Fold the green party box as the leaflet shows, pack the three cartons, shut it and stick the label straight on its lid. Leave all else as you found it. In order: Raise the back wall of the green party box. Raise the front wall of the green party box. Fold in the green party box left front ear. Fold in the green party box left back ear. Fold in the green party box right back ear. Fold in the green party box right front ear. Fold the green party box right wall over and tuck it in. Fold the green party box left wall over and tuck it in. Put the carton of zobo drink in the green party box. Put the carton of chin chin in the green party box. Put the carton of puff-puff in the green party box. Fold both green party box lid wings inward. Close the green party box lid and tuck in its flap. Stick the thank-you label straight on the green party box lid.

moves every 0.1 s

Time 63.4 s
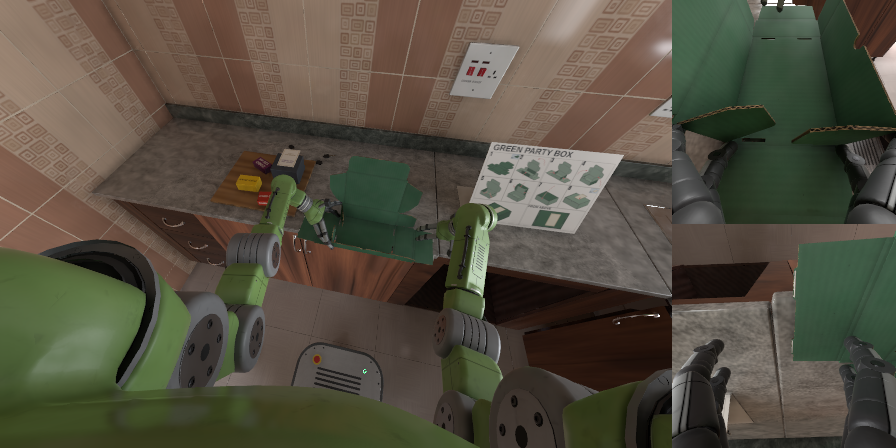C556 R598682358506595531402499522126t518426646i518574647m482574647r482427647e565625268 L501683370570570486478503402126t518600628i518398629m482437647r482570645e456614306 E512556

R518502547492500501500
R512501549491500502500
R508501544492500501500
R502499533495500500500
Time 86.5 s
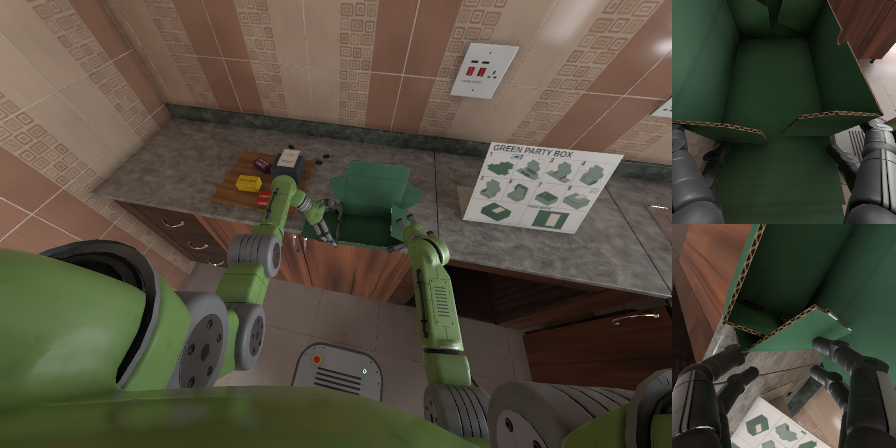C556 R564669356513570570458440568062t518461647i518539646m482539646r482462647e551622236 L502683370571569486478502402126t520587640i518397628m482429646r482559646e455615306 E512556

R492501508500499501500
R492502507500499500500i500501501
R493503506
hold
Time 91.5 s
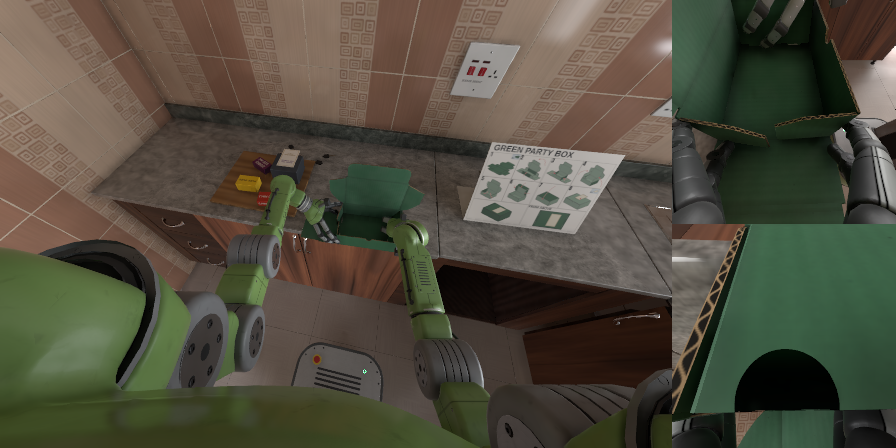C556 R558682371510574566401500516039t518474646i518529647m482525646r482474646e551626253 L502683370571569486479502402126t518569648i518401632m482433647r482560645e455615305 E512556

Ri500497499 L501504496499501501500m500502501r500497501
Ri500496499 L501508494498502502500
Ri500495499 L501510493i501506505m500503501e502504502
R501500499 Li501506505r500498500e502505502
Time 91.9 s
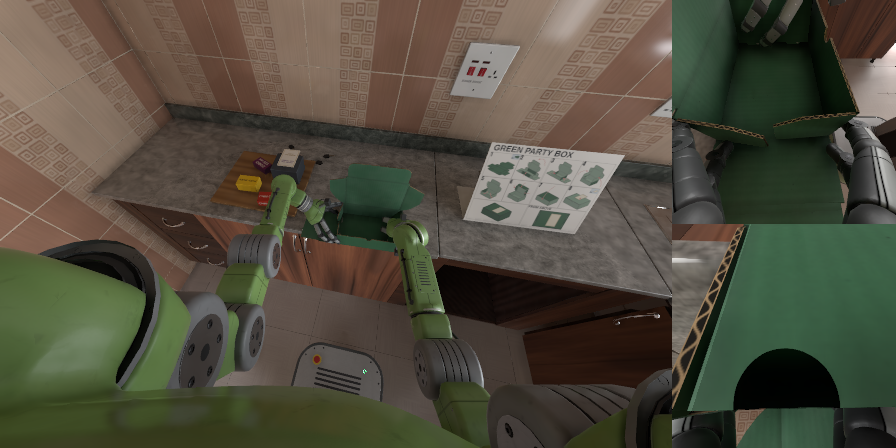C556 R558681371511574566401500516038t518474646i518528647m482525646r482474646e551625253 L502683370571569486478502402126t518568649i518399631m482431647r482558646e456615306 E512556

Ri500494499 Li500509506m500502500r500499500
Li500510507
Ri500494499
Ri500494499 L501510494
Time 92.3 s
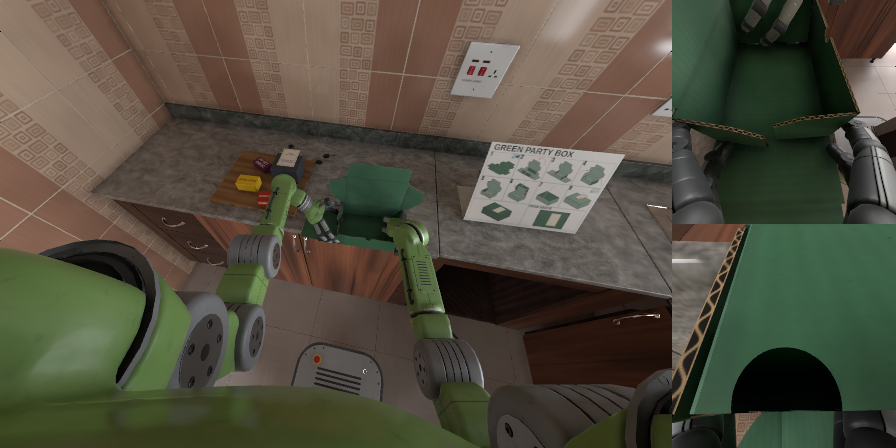C556 R558681371510574566401500516037t518474646i518527647m482525646r482474646e551625253 L502682370571569486478502402126t518568649i518401631m482431646r482559645e456615306 E512556

Ri500496499
Rt500504500i500499499m500496500r500505500
R502500500
R503499499t500504500m500496500
R503499499500501500500t500499500i500499500m500496500r500499500
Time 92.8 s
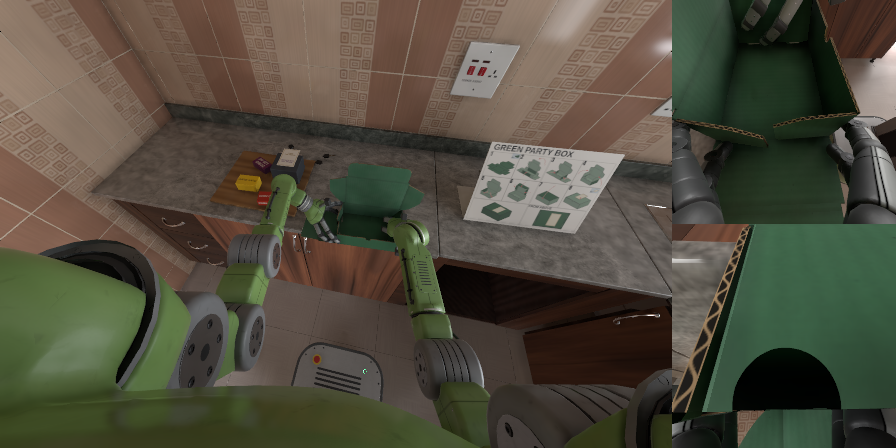C556 R558681371510574566401500516035t518477646i518529647m482522646r482477647e551625253 L502683370571569486478502402126t518568649i518400631m482431646r482559645e456615306 E512556

R504499500i500499500m500496500
Ri500499500m500496500
R504499500i500499500m500496500
Rm500499500
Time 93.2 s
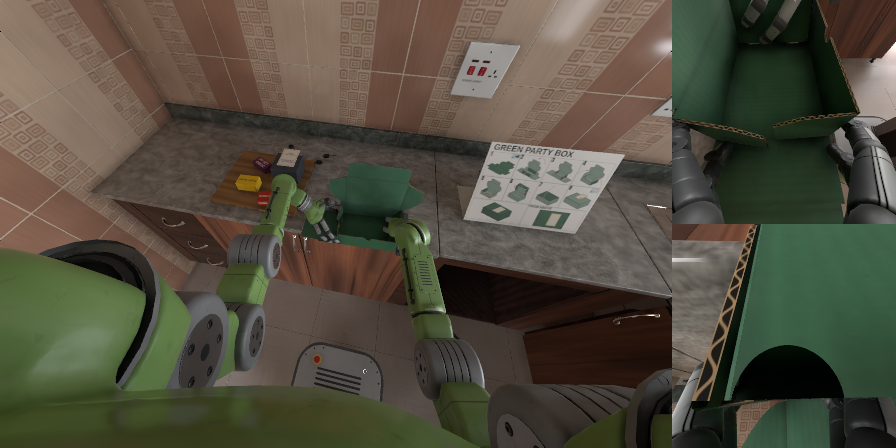C556 R560681371511574566401500517039t518476646i518531647m482518647r482475647e551625253 L502683370571569486478502402126t518568649i518400631m482431646r482559645e456615306 E512556

R504499500t500512496i500481494m500483493r500518494
R504499500t500523491i500465486m500468483r500533485
Rt500528487i500457479m500460475r500540478
R503500499t500520490i500464482m500464477r500533481
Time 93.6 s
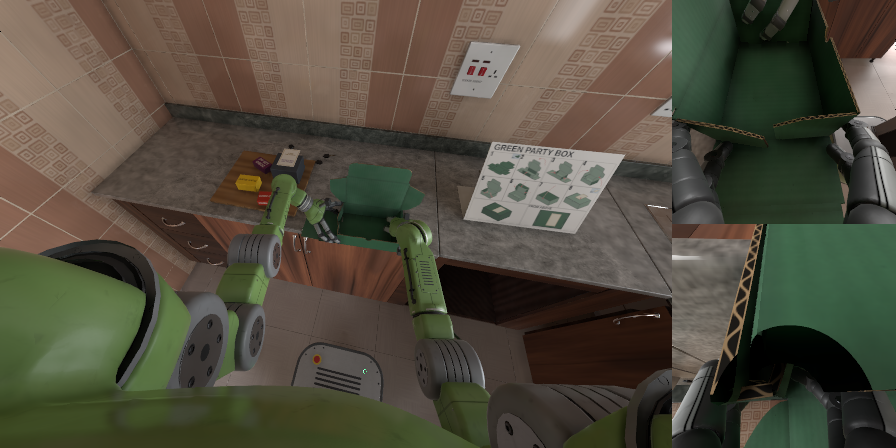C556 R560681371511574566401500517019t519486643i518521644m482513644r482486643e552625253 L502682370571569486478502403126t518568649i518401631m482431646r482559645e456615306 E512556

Rr500532482
Ri500474486m500468480
Rt500514493i500486494m500471483r500527485
R500499500t500509496i500495499m500479489r500519491
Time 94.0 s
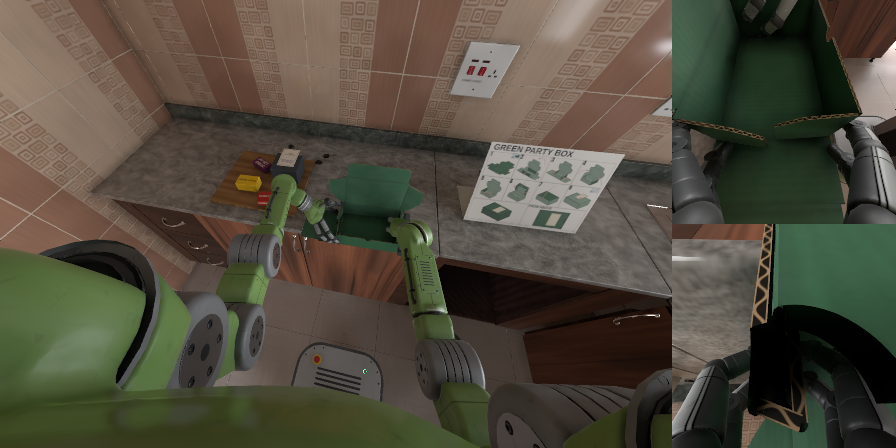C556 R561681371511574566401500517003t519490642i518509641m482508642r482490642e552625253 L502683370571569485477502403126t518569648i518401631m482431646r482559645e456615306 E512556

Rt500507497i500496499m500481490r500517492 Lt500502499i500503502
Rt500509496i500493497m500478488r500520490 Lt500515493i500494495
Rt500512494i500488495m500475485r500523487 Lt500523488i500492493
Rt500515492i500485492m500471482r500527484 Lt500521488i500492493
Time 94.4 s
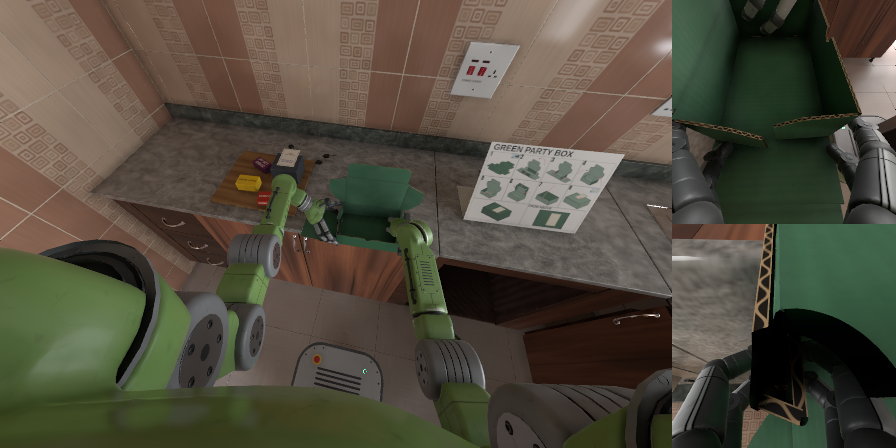C556 R561681371511574566401500517004t519489642i518510641m482509643r482489643e552625253 L502683370570570485477502403126t518582643i518396627m482431646r482558645e456615306 E512556

Rt500516491i500483491m500470480r500528482 L501509495497500501500t500512492i500497497
Ri500484492 Lt500505496i500502502
Li500502502
hold
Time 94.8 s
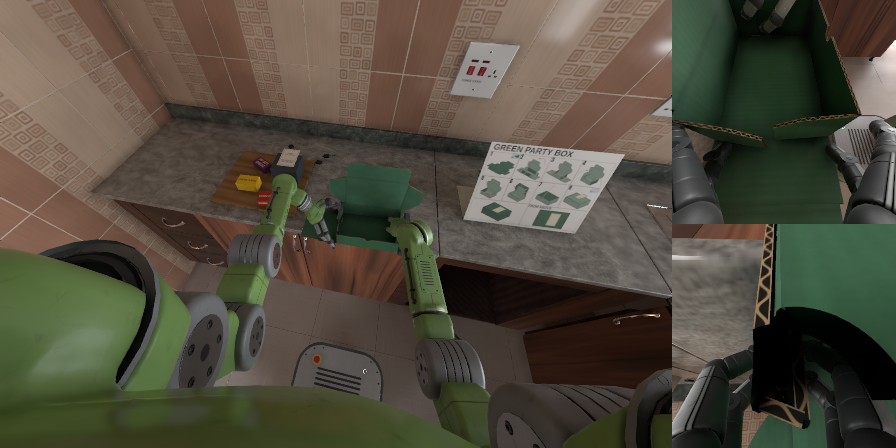C556 R561681371511574566401500517004t519490642i518509641m482509643r482490642e552625253 L502683370570570485477502403126t518595634i518395627m482430646r482558645e456615306 E512556

Li500498498
hold
hold
R500501499508501499500t500513493i500488495m500473484r500524486
R500503499514501497500t500508496i500495498m500479489r500518490
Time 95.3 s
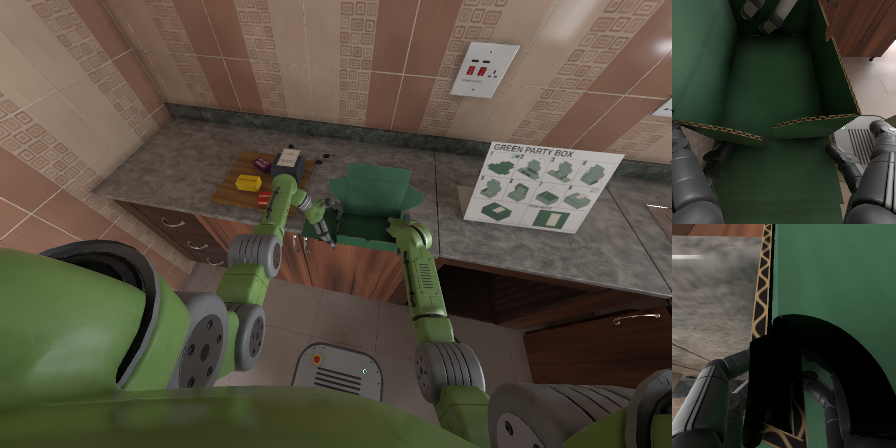C556 R561681371512570570401500517004t519490642i518509641m482509643r482490643e551626252 L502683370570570485477502403126t518595634i518393625m482431646r482558645e456615306 E512556

R500506498515500497500t500505498i500500501m500483492r500514493
R499508498511500498500t500502499i500503502m500486493r500511494
R499511499507500500500t500500501i500504503m500488494r500509496
R499515498t500499501i500504502m500489494
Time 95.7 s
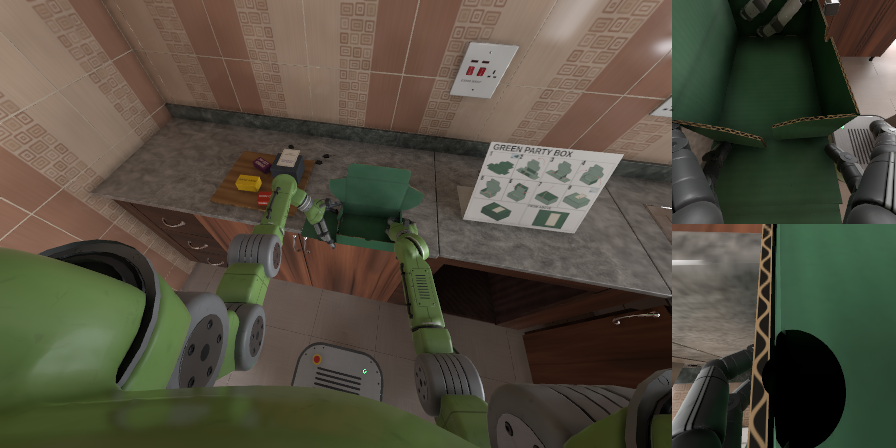C556 R561681372512562577401500516009t519488642i518513644m482509644r482489643e551629248 L502683370570570485477502403126t518595634i518393625m482429645r482557645e456615307 E512556

R499516498t500499501i500498499m500491496r500506498
R500516498i500497498m500492496r500505498
Ri500498498m500493497r500505498
R501516498504502498500t499500500i500501500m500494497r500505498
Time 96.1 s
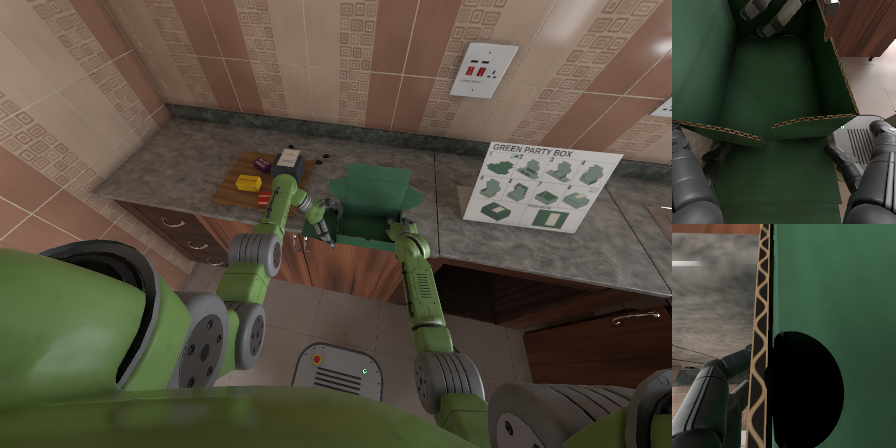C556 R561681372511563577401499515009t519487643i518511642m482509644r482487643e551629249 L502683370570570485477502403126t518595634i518393625m482429645r482557645e456615307 E512556

hold
hold
Rm500496498r500504499 L504506500498499500500
Rm500499500r500501500 L507502502498497500500
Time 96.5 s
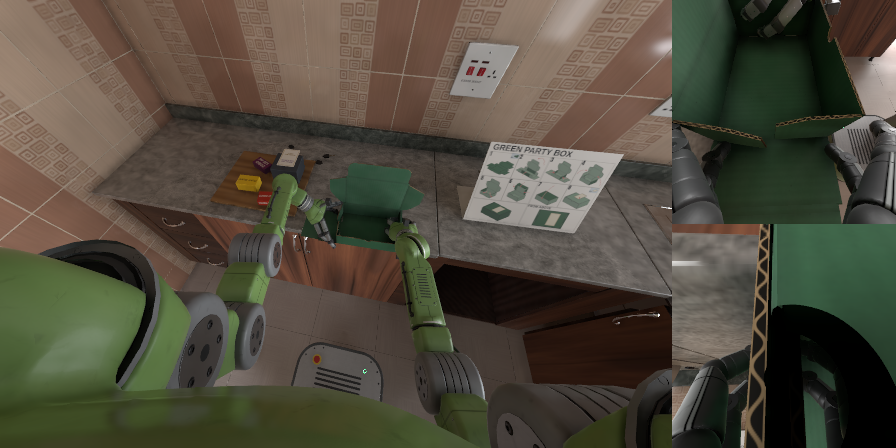C556 R561681372511563577401499515011t518486643i518513643m482509643r482487643e551629249 L502683371570570485478502402126t518595634i518393625m482430646r482557645e456615308 E512556

Rt501500500m500501500r500499500 L507500504498496500500
Rt500499500i500501500m500502500 L504498505i500502501r500499500
Rt500498500i500502500m500502500r500499500 L495496506m500501500r500496500
Rt500497500i500503500m500503500r500498500 L486494507499500499500i500503502m500499500r500495500
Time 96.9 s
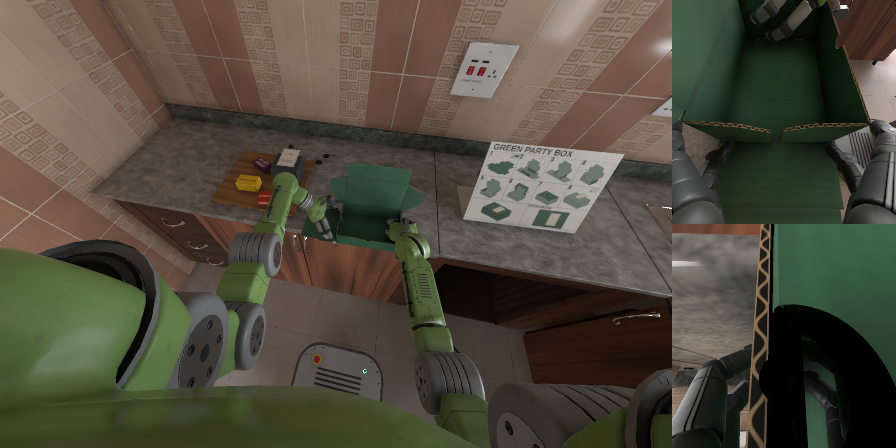C556 R560681372511563577401499515013t518484644i518514643m482511644r482485644e551629248 L502681372570570487481500402126t518595634i518396627m482433647r482557646e456614307 E512556

Rt500494501i500506501m500507501r500495501 L474493508t500501500i500501502m500501501r500497500
Rt500494502i500507502m500512502r500492502 L469492509t500502498m500501501r500499500
Rt500494502i500508503m500511502 L478494507t500503498
Rt500495502i500506503m500509502r500495502 L491498503t500503498m500501500
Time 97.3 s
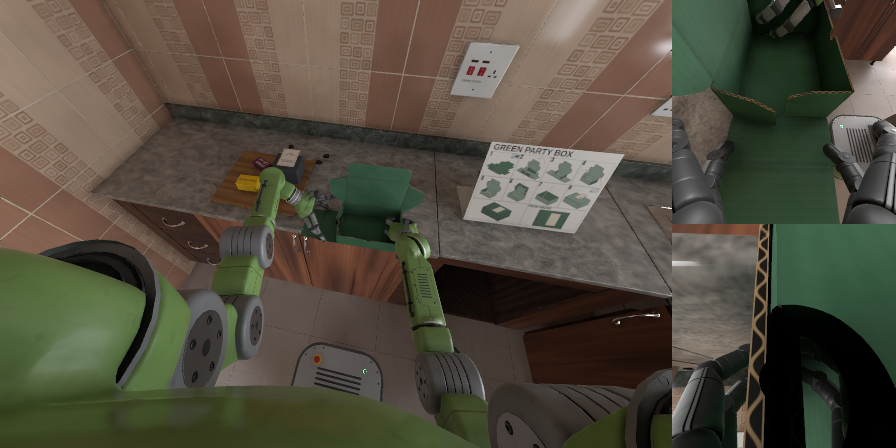C556 R560681372511564576401499515028t518478645i518521645m482521645r482478645e552629248 L493678375571569486481500402126t518597632i518396628m482433647r482555646e452611310 E512556

Ri500505502r500497501 Lt500502498e501509496
Rr500498501e499507494 Le500510496
hold
Rm500501500
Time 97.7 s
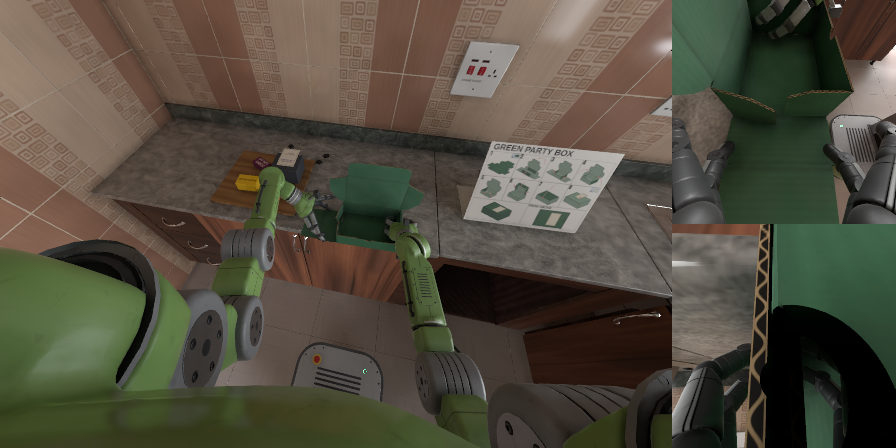C556 R560681372511564577401499515034t518475646i518525646m482525646r482475647e551628248 L492678375570570486481500402126t518598631i518397628m482434647r482555646e452614309 E512556

Rr500499500
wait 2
L499501502
L499501503
hold
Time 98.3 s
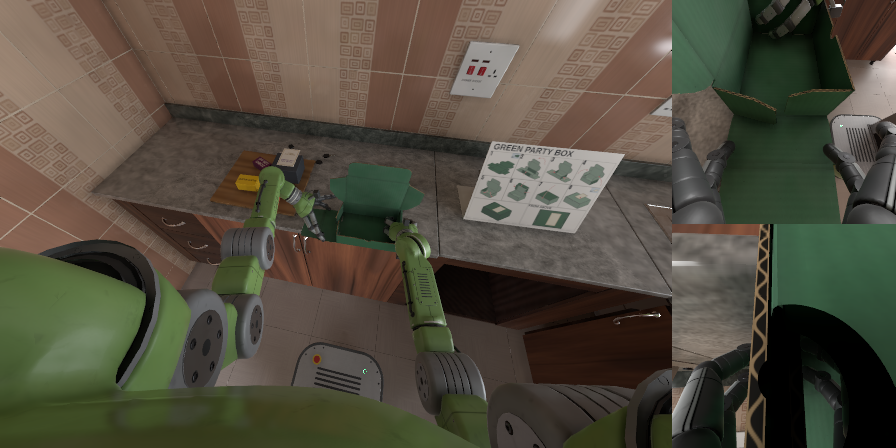C556 R560681372510564577401499515034t518475646i518525646m482525646r482475647e551628248 L492678375570570486481500402126t518598631i518397628m482434647r482555646e452613310 E512556

hold
hold
R502504497 L495499502499496507500t500487508i500506503m500502499r500495501
R502492496504504498500 L490497503499493514500t500482512i500512506m500508499
R502481495498504499500 L487495503499491518500t500481512i500513507m500511499r500496501
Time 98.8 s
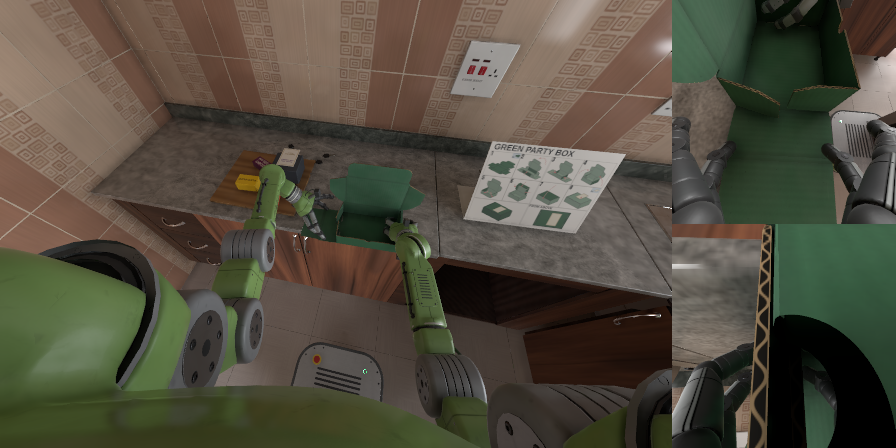C556 R560680370512564576401499516034t518475646i518525646m482525646r482474647e551628246 L490678375564576489486497401126t518588638i518403632m482437647r482552646e452613307 E512556

R501472494490503501500 L487495501499491518500t500487509i500511507m500512500
R499470491480502503500 L487494500499491518500t500489505i500512508m500506500
R497472491474501504500 L488495500499492518500t500490502i500511508m500505500
R494474496473500505500 L489496502499492519500t500488501i500512508m500503500
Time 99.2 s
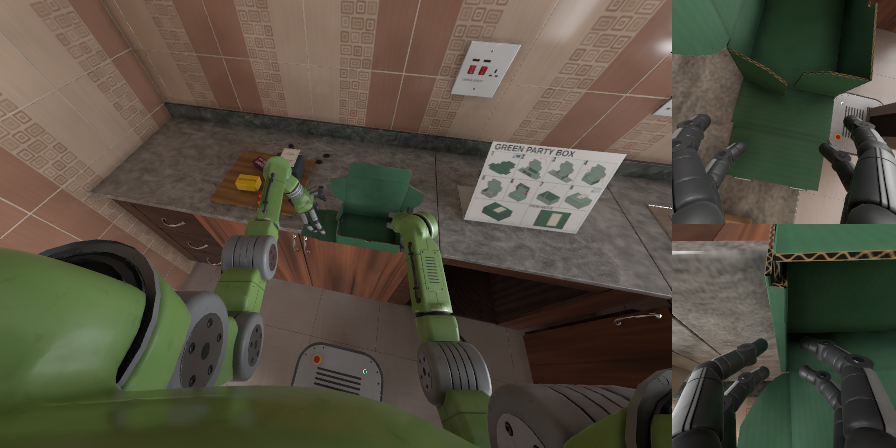C556 R560670367511580559402500519034t518475646i518525646m482525646r482474647e551620253 L484676376544589495500494400126t518572647i518417641m482447646r482551647e455611303 E512556

R491478501476500505500 L491498502498491518500t500488500i500511505
R490484503481500504500 L492497501498491518500t500489500i500513503
R490490501487500502500 L493497499499491518500t500490500i500512502
R490497499 L494497496501489516500t500492500i500511500
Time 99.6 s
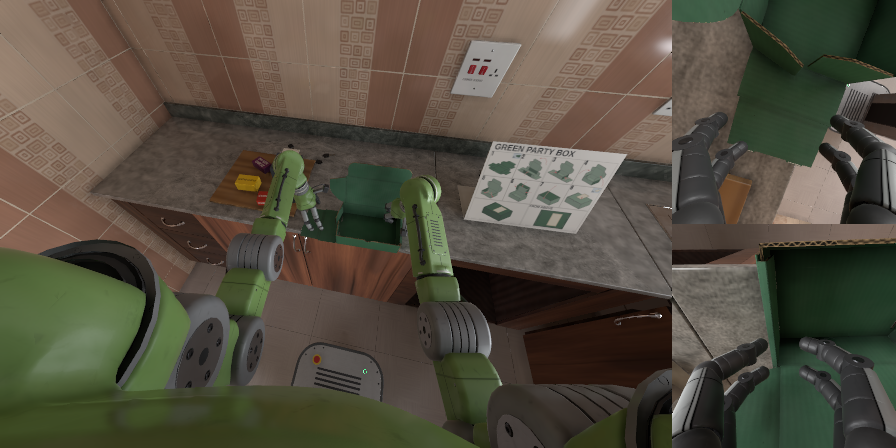C556 R556664367507593535402500519034t518475646i518525646m482525646r482474647e551610267 L480676376521598497514494401110t518557647i518432646m482449646r482551647e459609301 E512556

R491502497 L495497494502486513500t500493500i500512500
R494508497 L497498492503484511500t501500500i500512500
R498511498 L499499491503484511500t500501500i500511500
R500514500 L501500490503484511500t500499500i500505500
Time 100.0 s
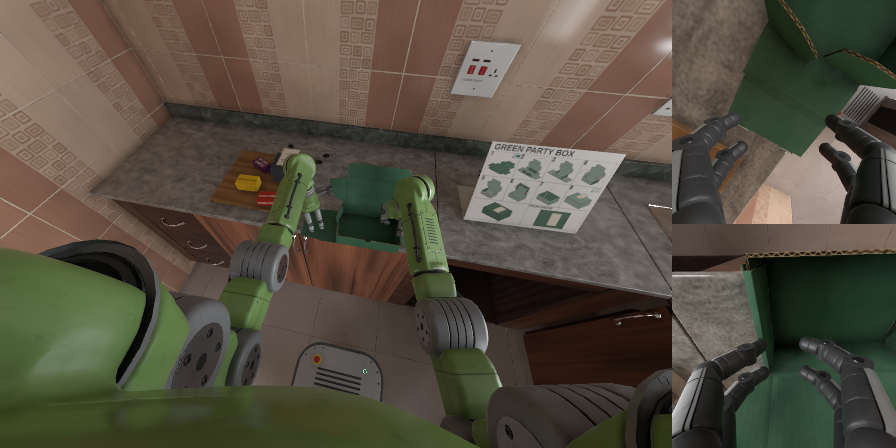C556 R554666367507594534402501519034t518475646i518525646m482525646r482474647e550611269 L478675375504600503536501407092t519553647i518446647m482449646r482551647e462610297 E512556

R500516500 L502501490503484511500t500501500i500501500m500502500r500498500
R500517499t500499501 L501501490503483511500t500494500i500509500m500511500r500489500
L501502490503483509500t500499500i500502500m500500501r500501500
R500516500499499502500t501498502 L501503489504483505500t500498500m500498500r500502500
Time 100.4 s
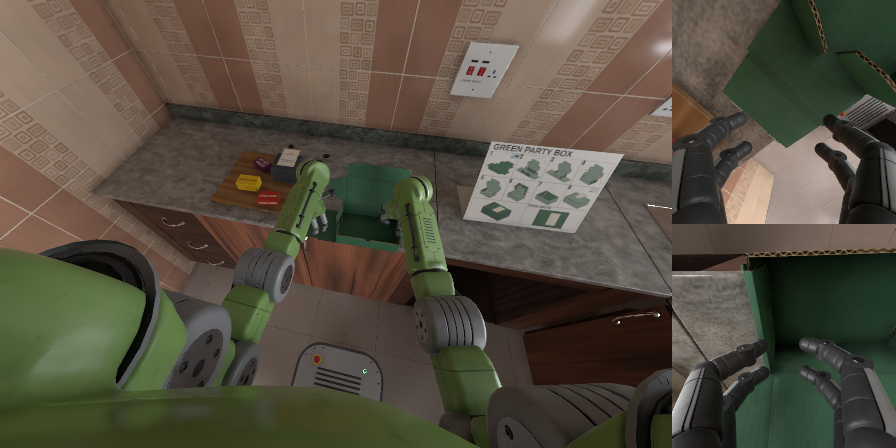C556 R554667368509594534402502519033t518476645i518525646m482525646r482474647e550611271 L478675372489599507556512418082t519550647i518452647m482455647r482545647e465610294 E512556

R499514500t501497503 L501504487505482502500
R499502499t501497503 L500504485506481501500
R499491499 L499504484507482501500r500501500
R497488499499500503500t501498502 L498503483507482500500
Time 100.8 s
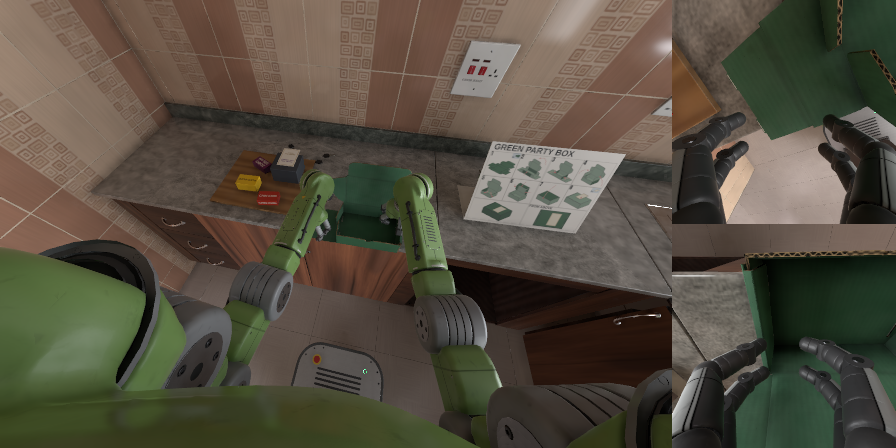C556 R553665367508594533402502518035t518474647i518525646m482525646r482474647e550610269 L477676365484598512575520437084t519550647i518450647m482450647r482550647e464612284 E512556

R493488499496500502500 L497503481507482500500
R484494498489500503500t500501499 L496504480507481500500
R477500498483500504500 L495505480508482500500
R478505500482500504500 L494507483508482498500
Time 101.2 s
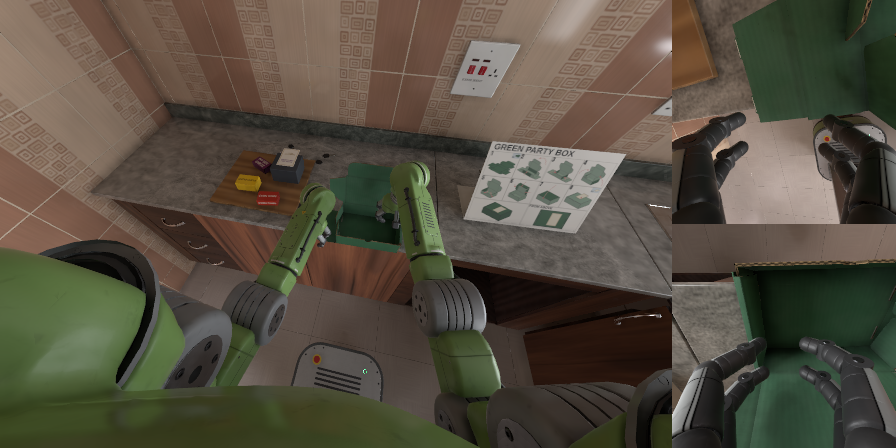C556 R548663367504598519402500519035t519474647i518525646m482525646r482474647e549604278 L476678358480596518588525461085t519550647i518450647m482450646r482550647e461613274 E512556

R484511500486500503500 L494508484509483497500
R490519500491500502500 L493508484509483497500
R494526499494500501500 L492508482509483497500
R497533499496500501500 L491508482510483497500
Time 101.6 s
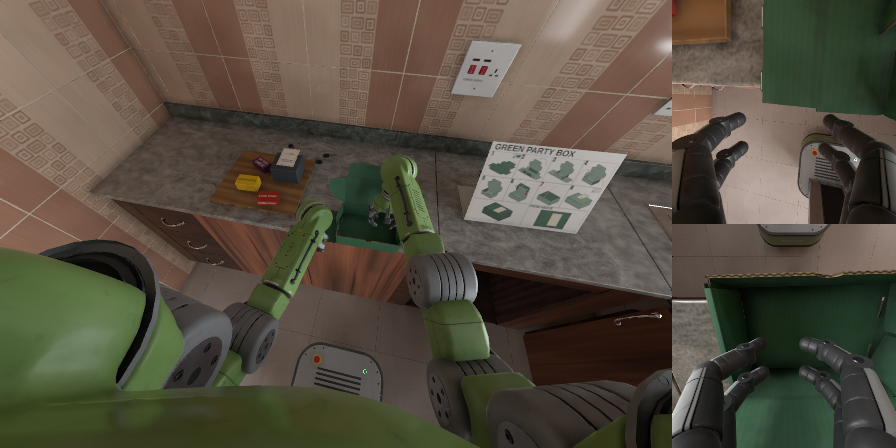C556 R543671366501600503402500519035t519474647i518525646m482525646r482474647e547601287 L473681351480595525596524487085t519550647i518450647m482450646r482550647e458615263 E512556

R498536499497500501500 L491509482510483497500
R499531499 L491510482509483497500
R499522500 L492510484508484497500
R500516500 L495506490506490498500
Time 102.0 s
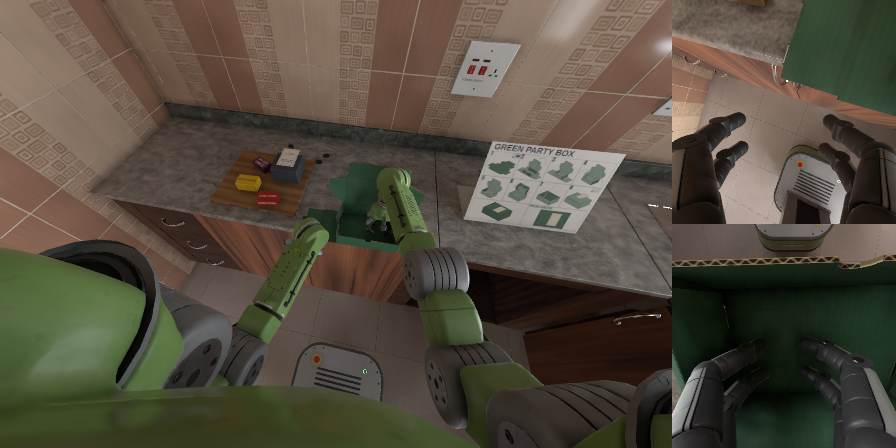C556 R542683367500600500402500519035t519474647i518525646m482525646r482474647e547605291 L469685345477592532597520513085t519550647i518450647m482450646r482550647e454616254 E512556

R500514499 L498502495
R501509498
hold
R501509498i500501501
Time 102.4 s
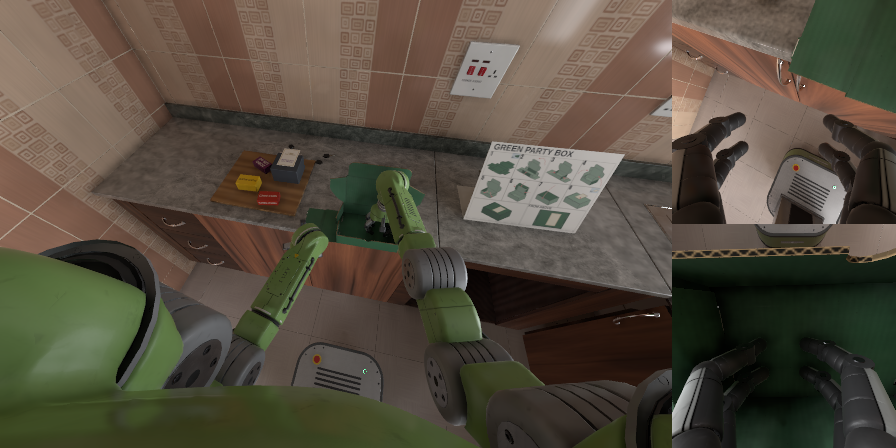C556 R542685368500600501402500519035t519474646i518525646m482525646r482475646e547605293 L469686345477591534597519517085t519550647i518450647m482450646r482550647e454616254 E512556

Rt499500500
hold
Rm500501501
Rr500500501 L501499500
hold
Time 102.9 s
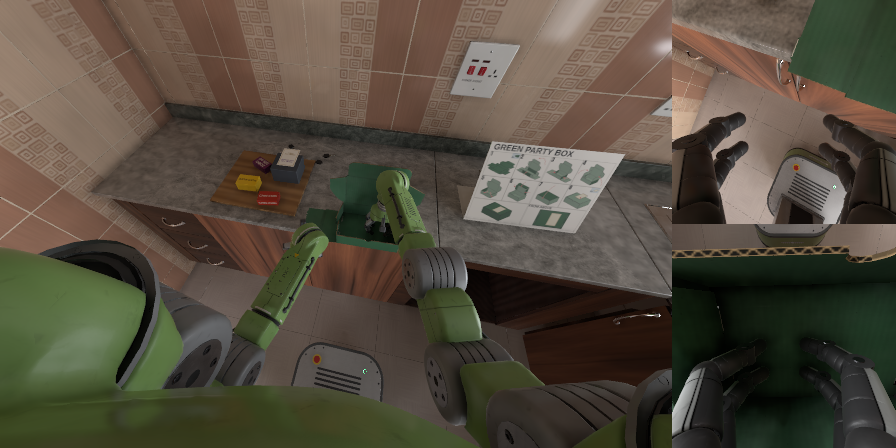C556 R542685368500600501402500519034t518474646i518525646m482525646r482475646e547605293 L469685345477591534597519517085t519550647i518450647m482450646r482550647e454616254 E512556

Rt500500501i500502502
hold
hold
R501509498499500500500t500500501m500501501
L502508502508501498500
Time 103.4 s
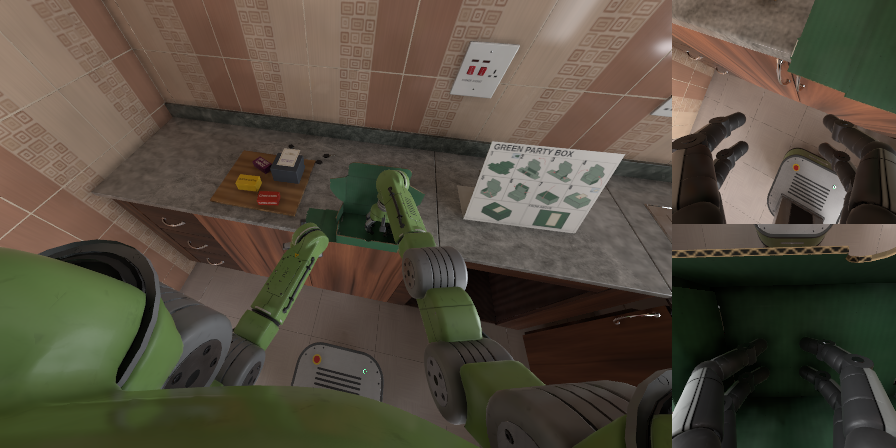C556 R542685368500600500402500518034t518475647i518525647m482525647r482475647e547605293 L469685345477591535597518517085t519550647i518450647m482450646r482550647e454616254 E512556

L504522504521504495500
L504531504530507493500
L504529504532508492500
Ri500503501 L505521507525506493500
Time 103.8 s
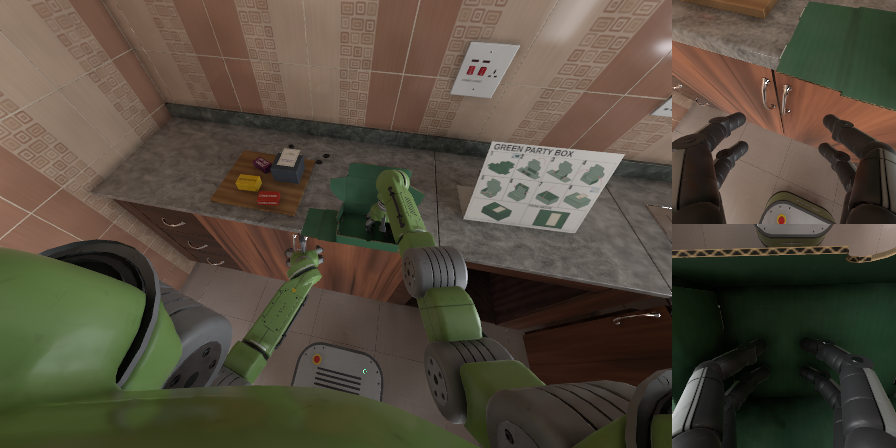C556 R542685368500600500402500518034t518475647i518525647m482525647r482475647e547605293 L471696348489573568599503513085t519550647i518450647m482450646r482550647e448623242 E512556

Rr500499500 L505513511514504496500
Rm500502500 L505505515506502499500
Rt500500499 L504500516
L504494513
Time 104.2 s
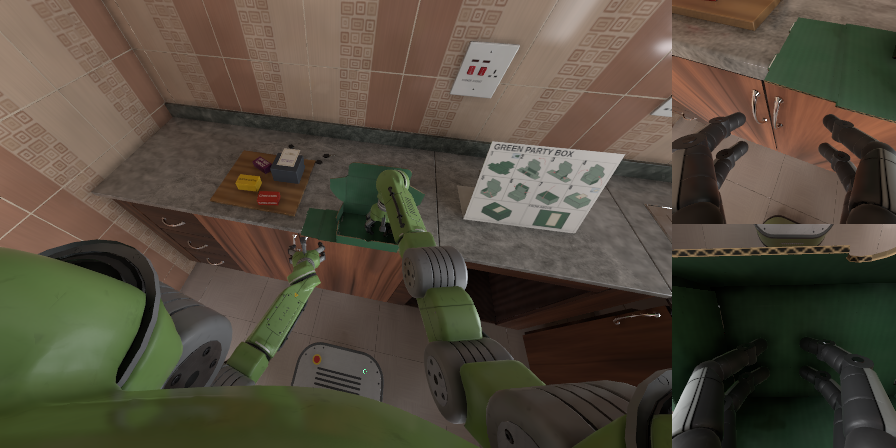C556 R542685368500600500402500518034t518475647i518525646m482525646r482475646e547605293 L472697354492567574599500511085t519550647i518450647m482450646r482550647e448626242 E512556

Rt500499500 L503487507
Rr500499501 L501482504500504504500
L499479505499511511500
Rm500502501 L498476508498516517500
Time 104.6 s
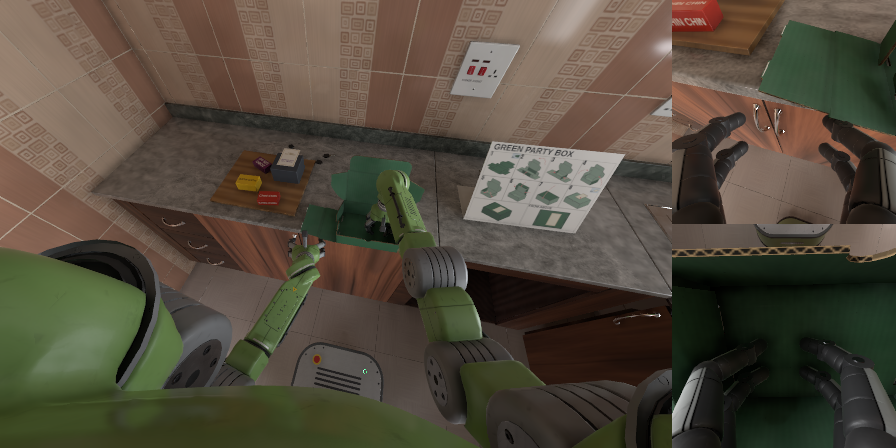C556 R542685368500600501402500518034t518475646i518525646m482525646r482475646e547605293 L472690356492567574599510501084t518550647i518450647m482450646r482550647e449625242 E512556

L499476508498517519500
Ri500504502 L502477509498517519500t500501500
L504477509498518519500
L506477510499520518500t500501499
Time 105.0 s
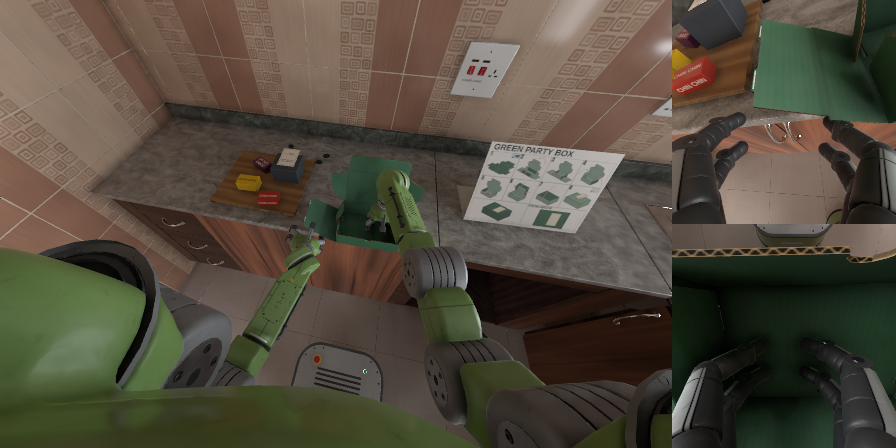C556 R542685368500600501402500519034t518475646i518525646m482525646r482475646e547605293 L473681359492567574590537476085t518550647i518450647m482450646r482550647e450621243 E512556

L508479511499522518500
L511480512499522517500
L513482513500522517500t501500500
L514484513500522516500
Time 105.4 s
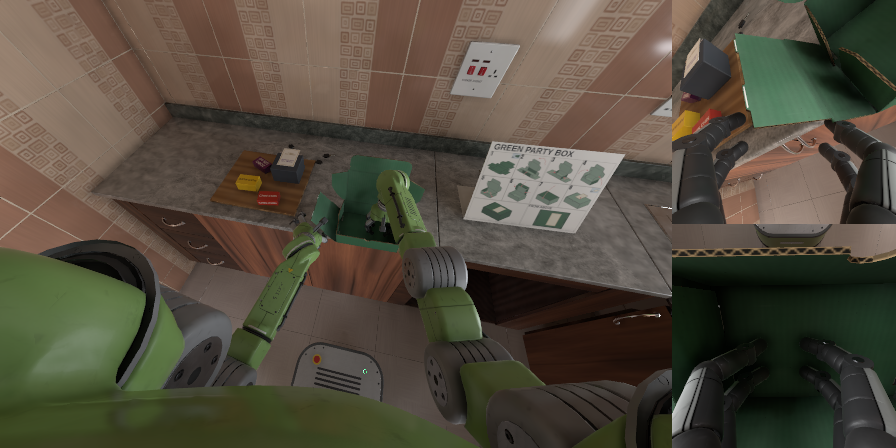C556 R542685368500600501402500519034t518475646i518525646m482525647r482475646e547605293 L477673364499566575566557450086t518552646i518450647m482450646r482550647e451619246 E512556

L516486513500521516500
L518488513500521515500t501498500
Rr500499501 L520490512501521515500t501498501
Ri500505502 L521492511502521515500t501498501
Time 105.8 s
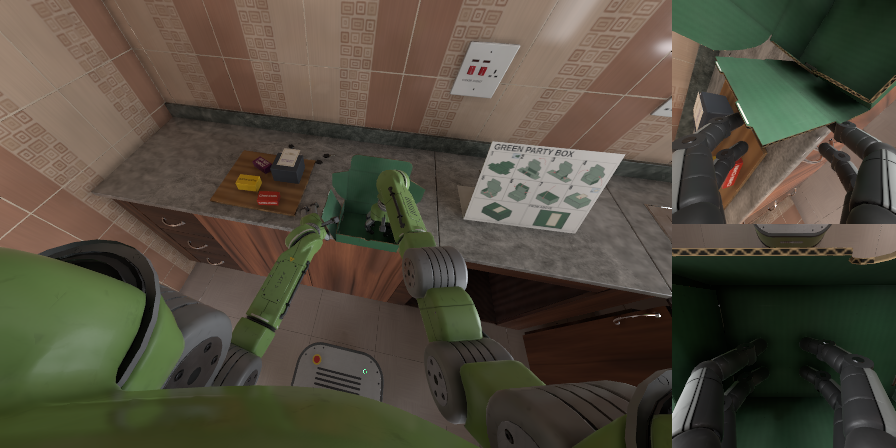C556 R542685368500600501402500519034t518475647i518525646m482525647r482474647e547605293 L484668368507567574534569436086t519552646i518450647m482450646r482550647e453618250 E512556

L522494510502521516500
Rr500499501 L522498510502521517500t501497500
L523501509502521517500t500497500
L520507506502518514500
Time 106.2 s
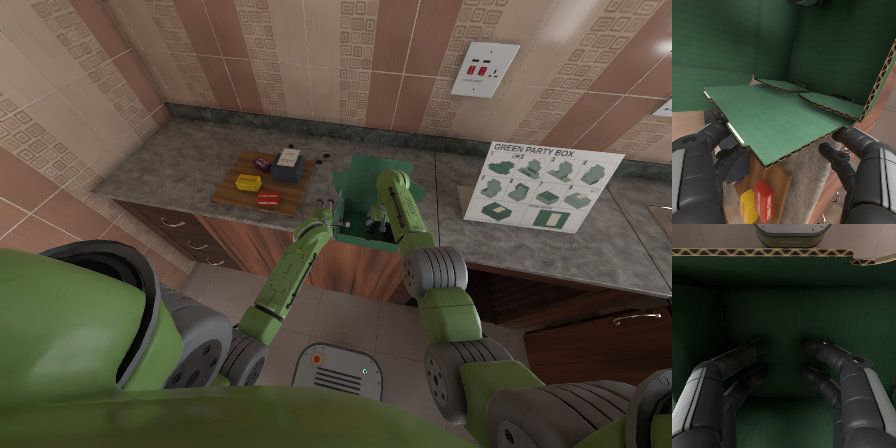C556 R542685368500600501402500519035t518475647i518525646m482526647r482474647e547605293 L493667372513567573496574433083t519549647i518450647m482450646r482550647e454618255 E512556

L513512503501511509500
Rt500499501 L507513501501504504500
Lt500501500
L502502499500500500500
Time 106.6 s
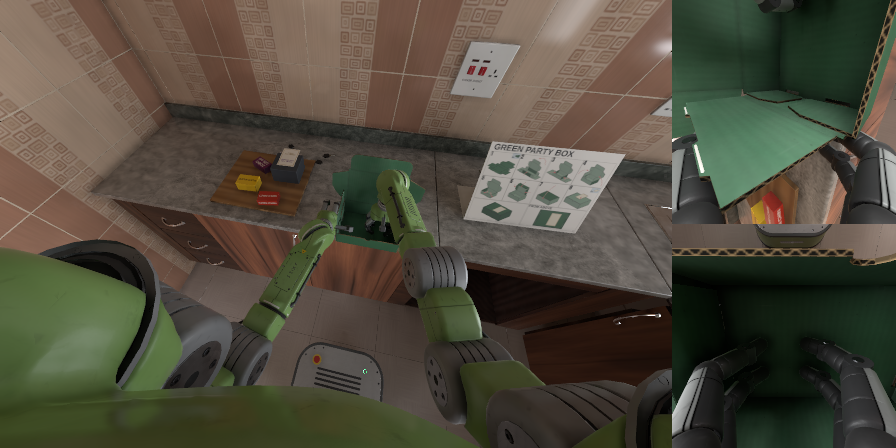C556 R542685368500600501402500519034t518475647i518525647m482526647r482474647e547605293 L496671373514567573487575435083t519548647i518450647m482450646r482550647e456620257 E512556

R500510496 Lt500502500
Rt500498500 Lt500502500
L503500502501503503500t500496500i500506500m500506500r500495500
L507499506502510508500t500490500i500511500m500512500r500489500
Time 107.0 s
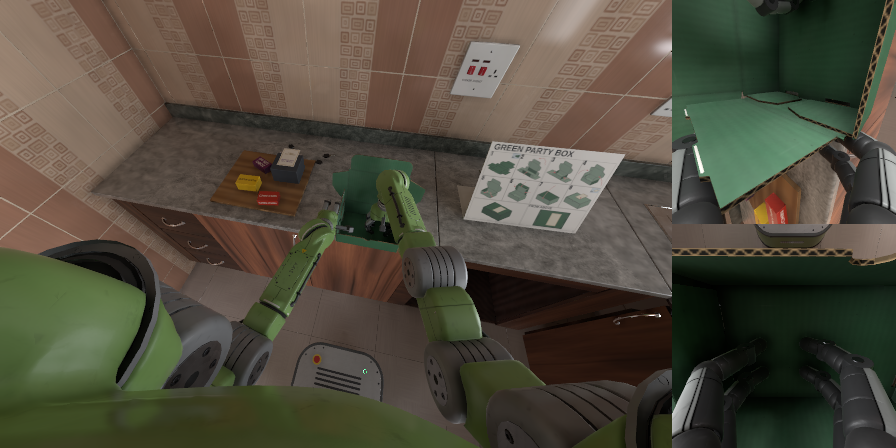C556 R542685368500600501402500519035t519474647i518525647m482526647r482474647e547605293 L497671373515567573482574436079t519547647i518452647m482452646r482548647e456620258 E512556

L509499507502514512500t500489500i500512500m500512500r500488500
Rr500499500 L509499505502515514500i500512500m500512500r500488500
L509501501502514515500t500494500i500512500m500512500r500488500
Ri500506502m500502500 L509501500502514516500t500490500i500512500m500512500r500488500
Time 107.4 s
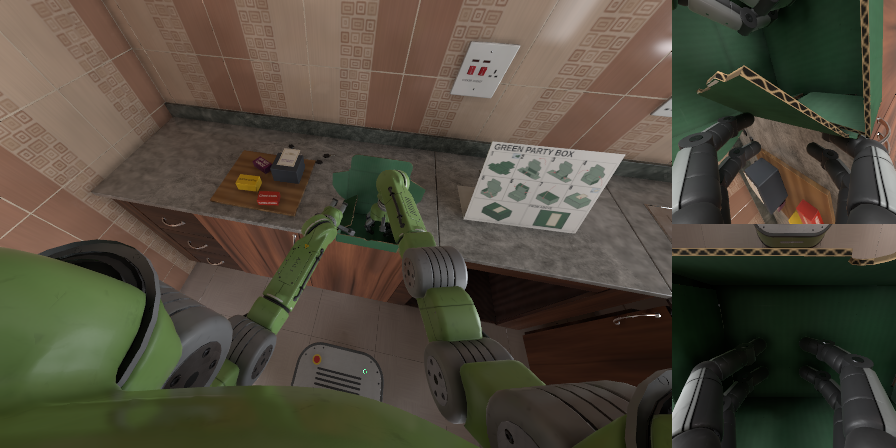C556 R542685368500600501402500519035t519473647i518525646m482525647r482474647e548605293 L500670375517567572456571445060t519536647i518460647m482467647r482533647e457620261 E512556

L509501499502514516500t500488500i500512500m500505500r500495500
Rt499500500 L508502498502514516500t500495500i500512500m500505500r500495500
L507503498502515515500t500494500i500511500m500503500r500496500
Rt499501500r500500501 L507503498502515515500t500493498i500509498m500510498r500489498
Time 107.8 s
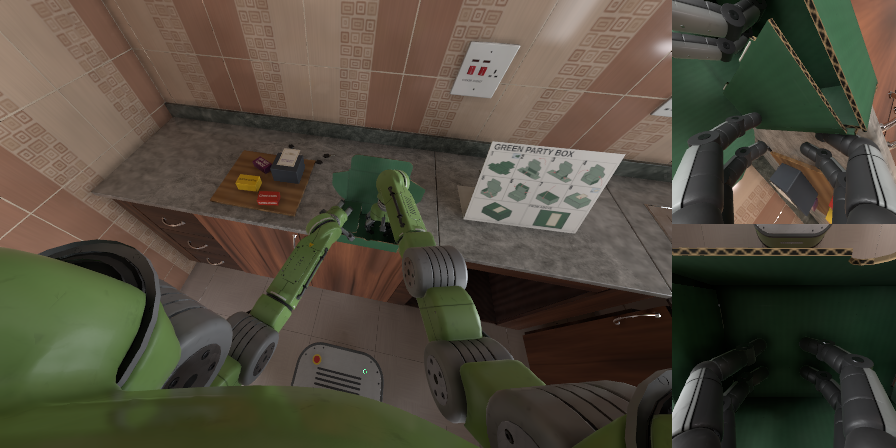C556 R542685368500600501402500519035t518474647i518525646m482526647r482474646e547605293 L503670375517568572432560459046t518530647i518468648m482473647r482527647e458619262 E512556

Rt500501500 L506503498502514515500t500492498i500508498m500509498
Ri500507502 L506503498502514515500t500490497i500510497m500510497r500490497
L505503499502514515500t500490498i500510498m500508498r500492498
L505505498501514515500t500492499i500507499m500503500r500497500
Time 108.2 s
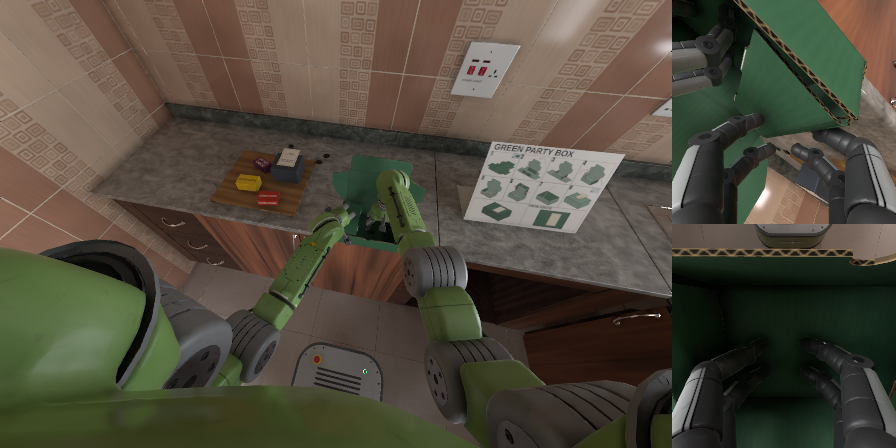C556 R542685368500600501402500519035t518474647i518525646m482527647r482474647e547605293 L504670375516568571414546476039t518526646i518471646m482484644r482515644e459619263 E512556

Rm500500501 L504506498501514516500
Rr500500501 L504507498502515516500
L503508499502515515500
L502508499502514515500
